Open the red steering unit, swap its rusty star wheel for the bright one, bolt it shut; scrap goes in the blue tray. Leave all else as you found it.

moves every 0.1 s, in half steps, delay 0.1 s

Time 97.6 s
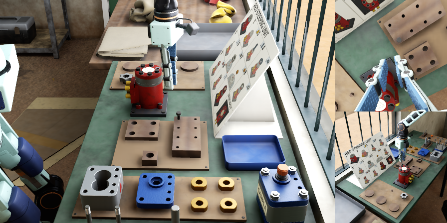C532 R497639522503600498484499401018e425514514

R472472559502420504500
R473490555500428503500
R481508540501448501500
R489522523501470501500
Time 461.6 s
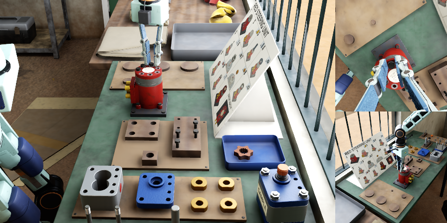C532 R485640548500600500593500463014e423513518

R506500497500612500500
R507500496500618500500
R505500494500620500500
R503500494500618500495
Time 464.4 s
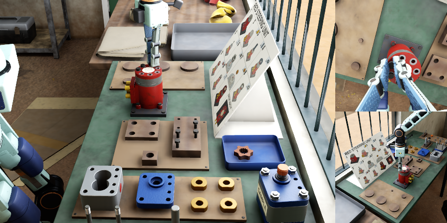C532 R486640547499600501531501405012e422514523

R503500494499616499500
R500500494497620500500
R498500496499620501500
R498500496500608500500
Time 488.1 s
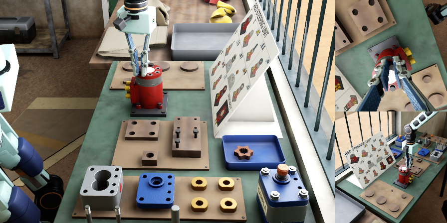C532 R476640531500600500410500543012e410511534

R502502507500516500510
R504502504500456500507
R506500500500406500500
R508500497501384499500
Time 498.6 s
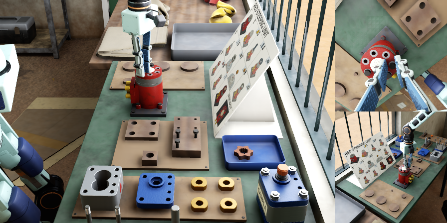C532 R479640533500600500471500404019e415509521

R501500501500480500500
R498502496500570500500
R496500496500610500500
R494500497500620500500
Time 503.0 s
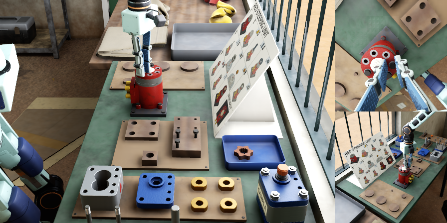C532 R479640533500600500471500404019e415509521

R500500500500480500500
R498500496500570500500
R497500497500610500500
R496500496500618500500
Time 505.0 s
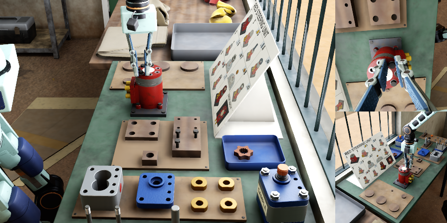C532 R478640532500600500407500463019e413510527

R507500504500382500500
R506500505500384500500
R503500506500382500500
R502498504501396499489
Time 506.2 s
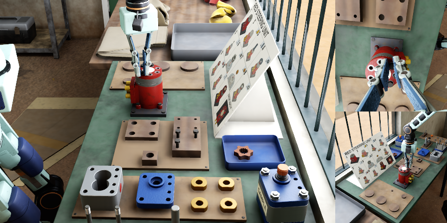C532 R477640531500600500400500501012e413510528

R493502507500620500500
R495502509499610501500
R497502509499572501500
R502502507500518500510
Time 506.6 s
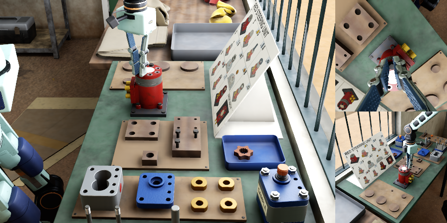C532 R476640531500600499420500560012e410511534

R504502504501454499507
R509500503501406499500
R510500498501384499500
R507500498500378500500
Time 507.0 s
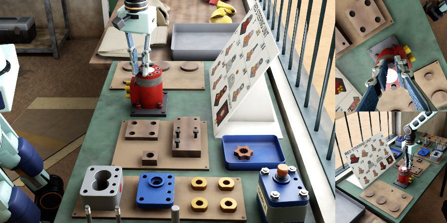C532 R478640532500600500400500507019e412510530

R506500500500380500500
R506500503501384499500
R507500504501382499500
R506500505500382500500
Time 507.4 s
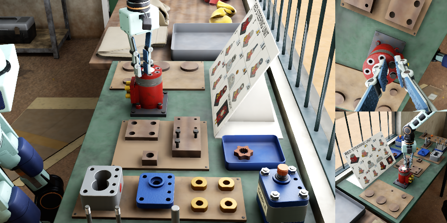C532 R479640532500600500442500419019e414509523

R504498507500382500500
R502498504500398500489
R500500500500482500500
R498502496500572500500
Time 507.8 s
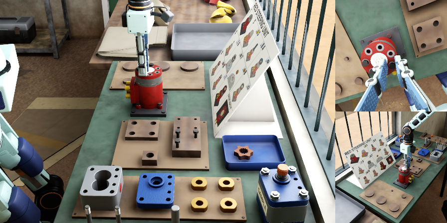C532 R479640533500600500485500401013e416509520

R496502496501612501500
R494502497501618501500e488504533
R493502499499622501495
R493502502499620501500
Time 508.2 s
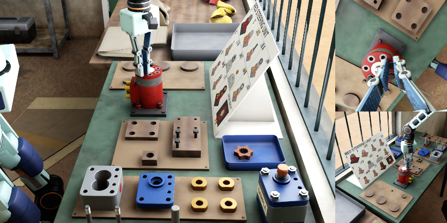C532 R478640531500600500415500448012e413510526

R494502503499618501500
R493502504499618501500
R493502507500622500500
R495502509500610500500
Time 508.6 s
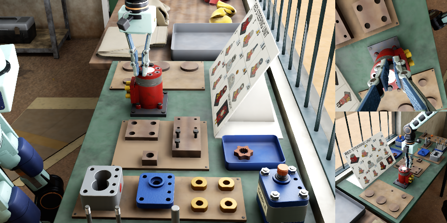C532 R477640531500600500406500533012e411511532

R499502507500570500500
R502502507500516500510
R504502504500456500507
R509502503503408500500
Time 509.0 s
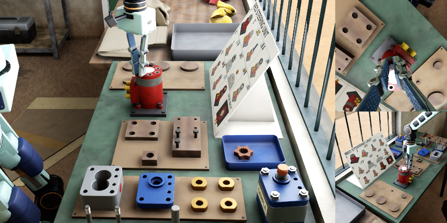C532 R476640532500600499412500547018e410511534

R507500498503386500500
R507500498501382499500
R509500503500378497500
R507500504500382500500
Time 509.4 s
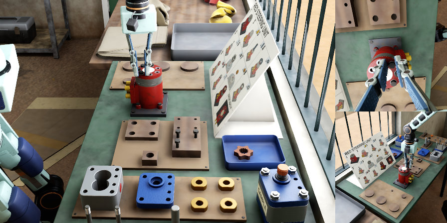C532 R478640532500600500412500452019e413510527

R506500503500382500500
R506500503501382499500
R503500506501382499500
R503498506500396500489
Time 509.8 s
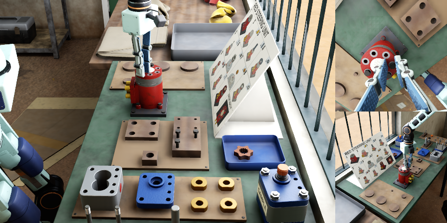C532 R479640533500600500471500404019e415509521

R501500501500480500500
R498500496500572500500
R496500496500612500500
R494500497500620500500
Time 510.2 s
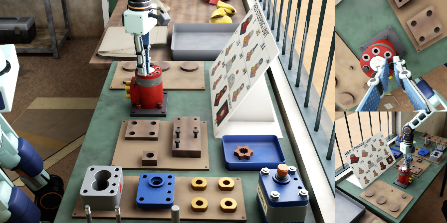C532 R479640532500600500447500415012e415509522

R493500499500622503495
R493502502500622503500
R493502504499622501500
R492502506500622500500
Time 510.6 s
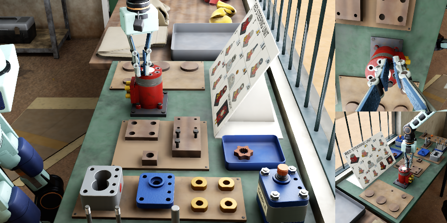C532 R478640531500600500401500488012e413510528

R493502507500622500500e486508541
R495502509500612500500
R497502509499568501500
R502502507501526501500
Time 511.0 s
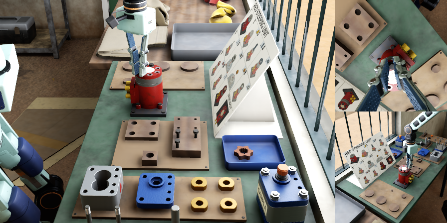C532 R476640531500600499420501560012e410511535

hold
hold
R504502504501460499510
R507502504501418499507
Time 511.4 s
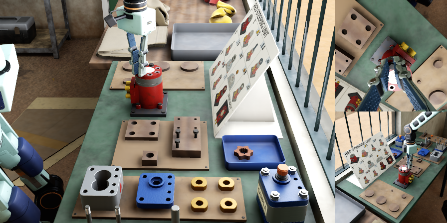C532 R476640531500600500415500552014e410511534

R507500501501402499500
R507500498501404499500
R506500500500402500500
R504500501500408500488
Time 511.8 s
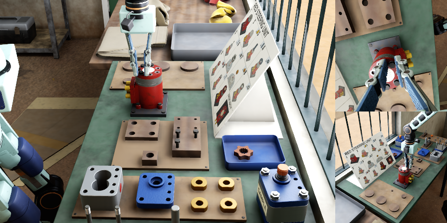C532 R478640532500600500402500481019e413510528

R504500501500444500500
R503500500501482499500
R503500500
R503500500500506500500
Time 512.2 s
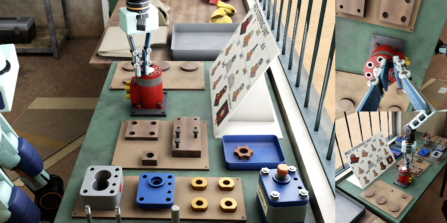C532 R478640532500600500410500457012e413510526

R500500500500538500500
R499500499500572500500
R497500500500588500500
R497500500499590501500
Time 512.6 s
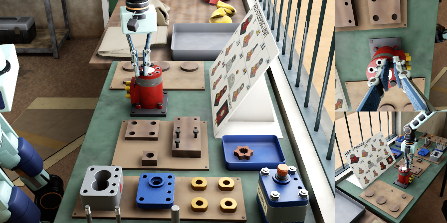C532 R477640532500600500400500499012e412510529

R496500502499590501500
R496500502499586501500
R497500503500554500500
R499500501500518500500
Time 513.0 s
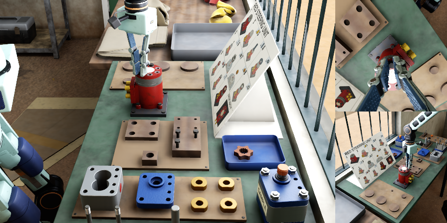C532 R477640532500600500415500552012e411511534

hold
hold
R501500499500460500510
R504500498500418500507
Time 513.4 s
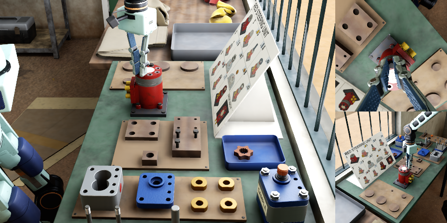C532 R477640532500600500410500544013e411511533

R506500500501402499500
R506500500501404499500
R506500500500404500500
R507500501500412500488
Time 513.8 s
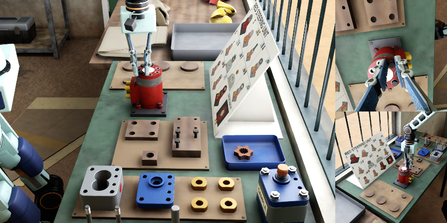C532 R478640532500600500404500472019e413510527

R504500501500444500500
hold
hold
R503498500501506499500
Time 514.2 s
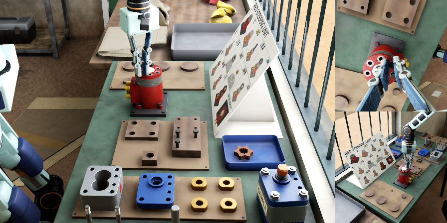C532 R478640532499600500414499450012e414510526

R500500500501532499500
R499500499500558500500
R497500500500570500500
R497500500500568500500
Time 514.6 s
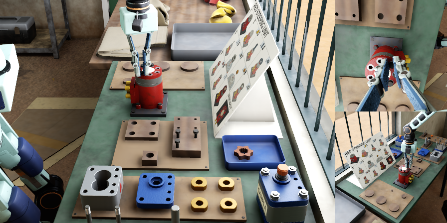C532 R478640532500600500402500482012e413510527

R499500501500544500500
hold
hold
hold
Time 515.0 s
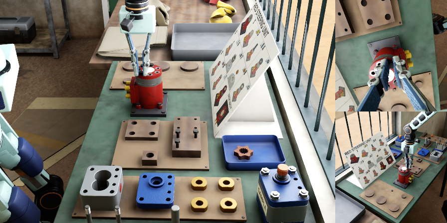C532 R477640532500600500400500501012e412510529

R500500500500528500500
R499500501499556501500
R497500503499566501500
R497500503500562500500
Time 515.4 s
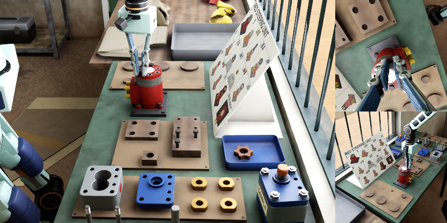C532 R477640532500600500407500538013e411511532

R497500500500540500500
hold
hold
R497500497500500500510
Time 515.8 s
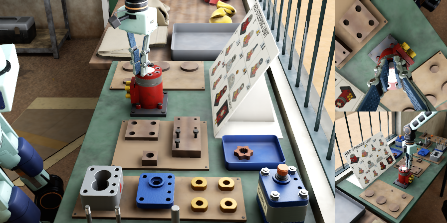C532 R477640532500600500412500548013e411511533

R497500497500500500509
R499500499
hold
R501498501
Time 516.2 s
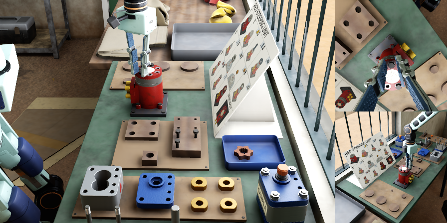C532 R476640532500600500412500548022e411511533

R501486499
R504472493500494500500
R511472480500480500500
R523484464500466500500
